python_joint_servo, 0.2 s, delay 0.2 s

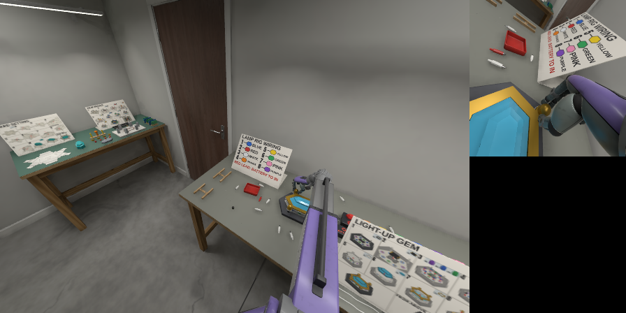R joints 41 85 185 34 -68 -69, 648 -389 942, 1 0 -100, 95 32 0, 18, tips 14 29 122, 23 62 123, 6 63 123, -8 29 64, -17 31 56. Torso joints 706. Base. Camera 42 151 1703, 80 -17 -57, -21 -98 0
arm.servo_j([0.723, 1.475, 0.185, 0.602, -1.181, -1.200])
arm.gripper.move(0.018)
arm.move_thumb(0.014, 0.029, 0.122)
arm.move_index(0.023, 0.062, 0.123)
arm.move_middle(0.006, 0.063, 0.123)
arm.move_ring(-0.008, 0.029, 0.064)
arm.move_little(-0.017, 0.031, 0.056)
torso.move(0.706)
base.move(0.000, 0.000, 0.000)

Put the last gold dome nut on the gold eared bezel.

arm.servo_j([0.717, 1.474, 0.176, 0.579, -1.133, -1.123])
arm.gripper.move(0.003)
arm.move_thumb(0.018, 0.044, 0.116)
arm.move_index(0.022, 0.055, 0.121)
arm.move_middle(0.006, 0.057, 0.120)
arm.move_ring(-0.008, 0.029, 0.062)
arm.move_little(-0.017, 0.031, 0.057)
